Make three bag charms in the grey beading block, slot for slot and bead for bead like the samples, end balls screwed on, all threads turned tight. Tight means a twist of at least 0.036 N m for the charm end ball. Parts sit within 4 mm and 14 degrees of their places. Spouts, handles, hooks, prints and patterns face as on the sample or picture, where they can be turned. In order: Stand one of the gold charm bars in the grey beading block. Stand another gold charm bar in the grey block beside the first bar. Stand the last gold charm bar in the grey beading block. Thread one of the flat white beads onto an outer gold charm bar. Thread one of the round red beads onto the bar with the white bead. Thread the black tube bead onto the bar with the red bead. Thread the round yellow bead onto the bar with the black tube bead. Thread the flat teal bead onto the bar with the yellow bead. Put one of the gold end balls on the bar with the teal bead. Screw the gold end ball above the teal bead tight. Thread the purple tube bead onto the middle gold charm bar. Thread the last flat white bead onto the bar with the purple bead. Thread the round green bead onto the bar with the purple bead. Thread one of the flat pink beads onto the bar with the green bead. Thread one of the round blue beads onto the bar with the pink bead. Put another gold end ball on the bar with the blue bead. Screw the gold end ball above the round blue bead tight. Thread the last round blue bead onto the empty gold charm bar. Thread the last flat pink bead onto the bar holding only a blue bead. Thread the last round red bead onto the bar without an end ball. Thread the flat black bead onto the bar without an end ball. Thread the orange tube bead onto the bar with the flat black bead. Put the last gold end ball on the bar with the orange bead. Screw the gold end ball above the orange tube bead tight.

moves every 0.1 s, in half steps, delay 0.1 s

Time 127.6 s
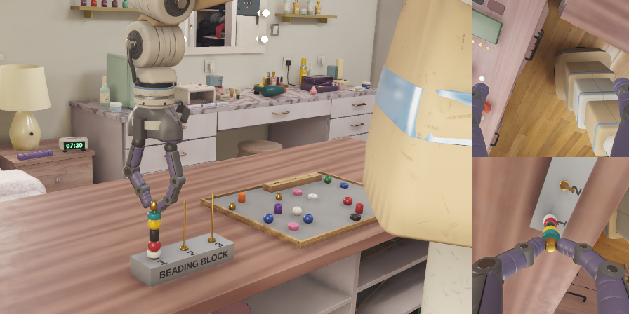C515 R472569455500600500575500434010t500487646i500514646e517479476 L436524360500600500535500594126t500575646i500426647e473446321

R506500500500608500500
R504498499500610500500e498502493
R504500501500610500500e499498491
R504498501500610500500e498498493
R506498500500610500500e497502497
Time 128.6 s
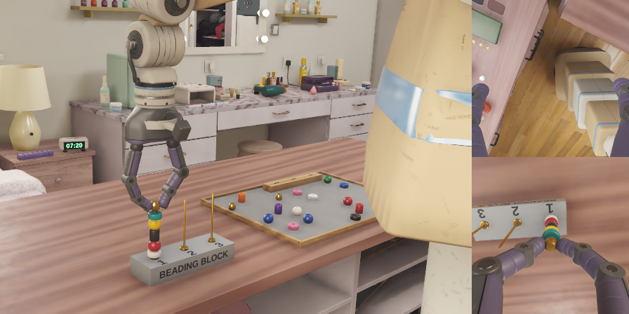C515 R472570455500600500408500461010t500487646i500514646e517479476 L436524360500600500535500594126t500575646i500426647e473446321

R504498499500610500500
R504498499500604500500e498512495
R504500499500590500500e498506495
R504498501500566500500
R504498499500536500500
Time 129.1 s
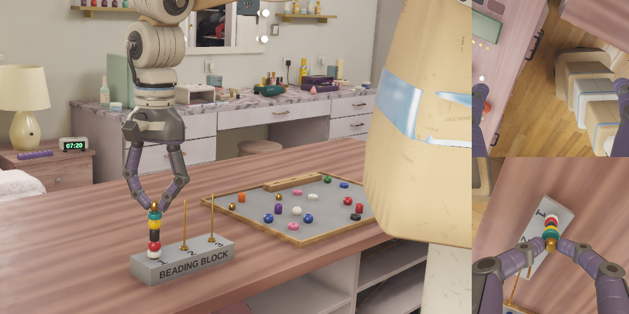C515 R472570455500600500410500544010t500487646i500514646e518481476 L436524360500600500535500594126t500575646i500426647e473446321

R504498499
R504498501500502500500
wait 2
Rt500504498i500495498
Rt500501500i500498500
Rt500499500i500501500
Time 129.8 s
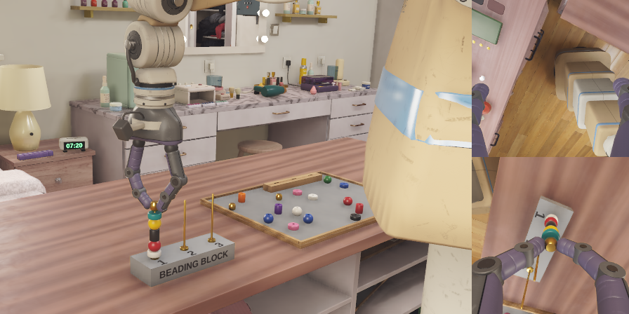C515 R472570455500600500413500549012t500486646i500515647e517481476 L436524360500600500535500594126t500575646i500426647e473446321

Rt500497500i500503500
Rt500495500i500505500
hold
Rt500497500
Rt500498500
R504496499500496500500
R504496499499476502500
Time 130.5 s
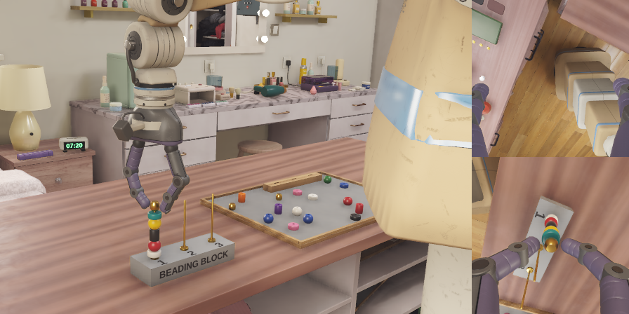C515 R472570455501600500412501548022t500480646i500519647e517481476 L436524360500600500535500594126t500575646i500426647e473446321

R504498501499450502500
R504498501500422500500e495482490
R504496499500402500500
R504496501500392500500
R504498501500392500500
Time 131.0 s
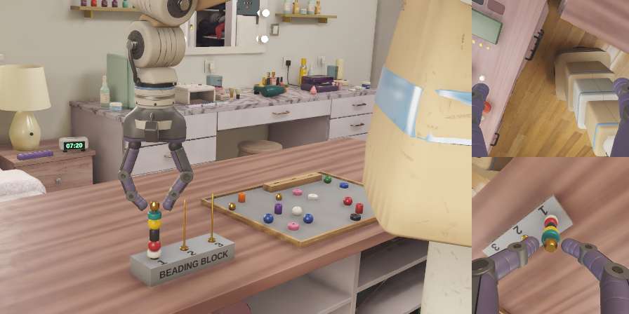C515 R472570455500600500403500477022t500480646i500519647e517477475 L436524360500600500535500594126t500575646i500426647e473446321

R504498501500390500500e497478484
R504498501500392500500
R504496501500390500500
R504496501500392500500e498496493
R504498499500390500500e498506495
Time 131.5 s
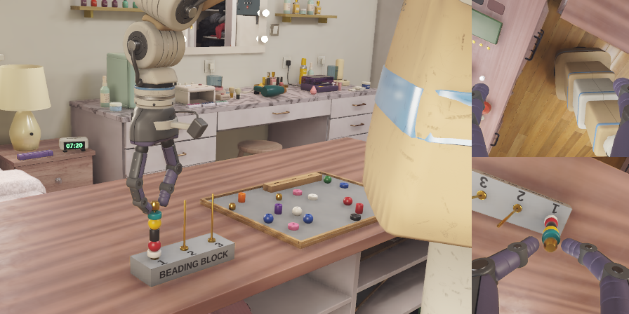C515 R472570455500600500467500406022t500480646i500519647e517472473 L436524360500600500535500594126t500575646i500426647e473446321

R504498501500388500500e499504497
R502498501500390500500e498506495
R504496501500390500500e498508495
R504496499500392500500e499504497
R504498499500392500500e499504497
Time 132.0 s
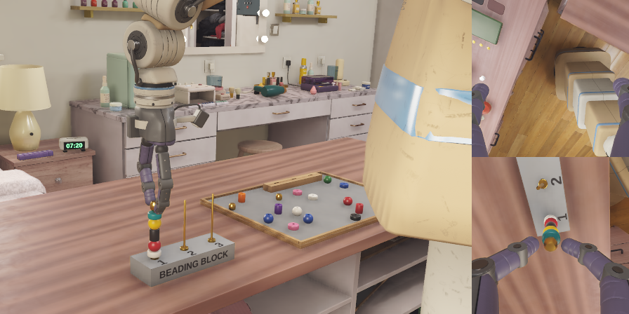C515 R472570455500600500554500416022t500480646i500519647e517472473 L436524360500600500535500594126t500575646i500426647e473446321

R504498499500388500500
R504498501500390500500e498506495
R504498501500390500500
R504498501500390500500e498508495
R504496501500390500500e499506497
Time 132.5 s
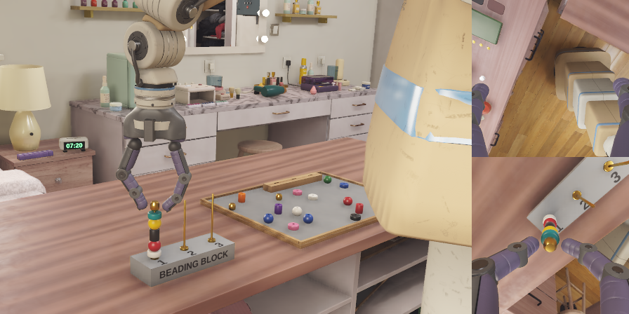C515 R472570455500600500599500511022t500480646i500519647e517472473 L436524360500600500535500594126t500575646i500426647e473446321

R504496501500388500500e499504497
R504498499500390500500e499502497
R504498501500390500500e498506495
R504498501500390500500e498506495
R502496501500394500500
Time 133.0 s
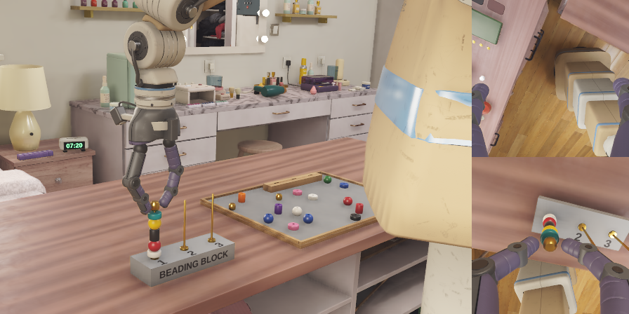C515 R472570455500600500542500591022t500480646i500519647e517472473 L436524360500600500535500594126t500575646i500426647e473446321

R504498499500412500500e499502497
R504498499500432500500
R504498501500462500500
hold
hold
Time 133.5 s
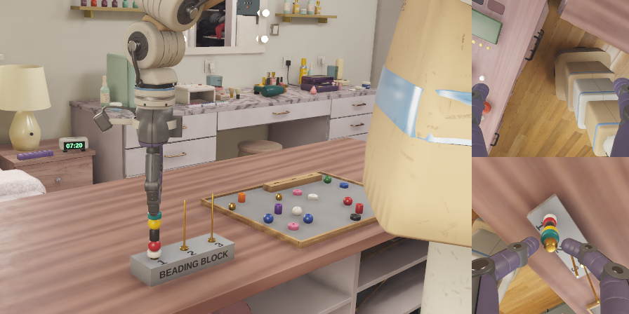C515 R472570455500600501493499600022t500480646i500519647e517471473 L436524360500600500535500594126t500575646i500426647e473446321

Rt500505500i500495500
hold
Rt500505500i500495500
Rt500501499i500498499
R504496501t500505498i500493497
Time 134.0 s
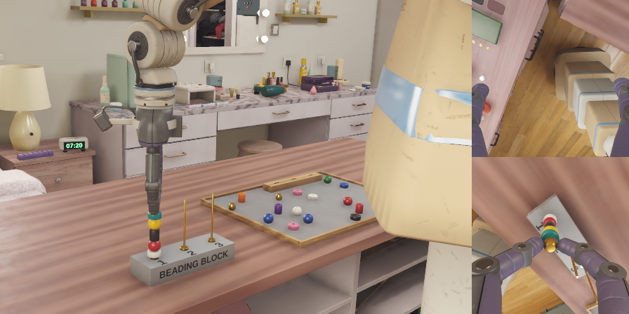C515 R472570455500600501493499600013t500485646i500515647e517471473 L436524360500600500535500594126t500575646i500426647e473446321

Rt500506498i500492497
R504496501500502500500
R504498501500522500500
R504498499500548500500i500493498
R504498499499576502500
